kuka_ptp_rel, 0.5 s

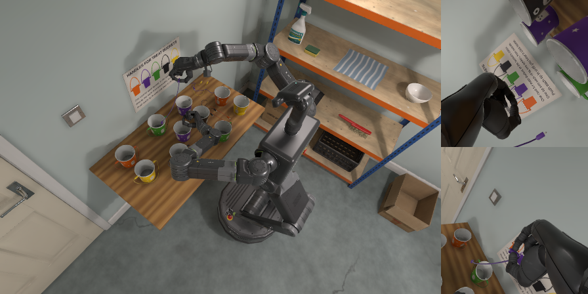R joints 126 4 -85 66 88 -63 36, 533 139 1322, 25 18 -95, 78 55 31, 0, tips 19 36 107, 19 54 108, 6 45 62, -10 43 56, -22 42 51. L joints 89 36 -115 120 -20 -82 22, 547 130 1028, 87 50 0, -50 87 1, 0, tips 17 -39 107, 19 -50 107, 6 -43 70, -9 -41 62, -21 -39 56. Torso joints 305. Base. Camera -79 730 2143, 26 -45 -85, -80 -60 7

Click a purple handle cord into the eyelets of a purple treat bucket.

R: PTP_REL {A1 -0.01, A2 0.04, A3 -0.04, A4 0.18, A5 -0.07, A6 0.03, A7 0.16}
R: GRIP(0.2)
R: SET_thumb({thumb_x -1.3, thumb_y -0.1, thumb_z -0.7})
R: SET_index({index_x 0.4, index_y -0.9, index_z -0.8})
L: SET_index({index_x -0.7, index_y -1.2, index_z 1.5})
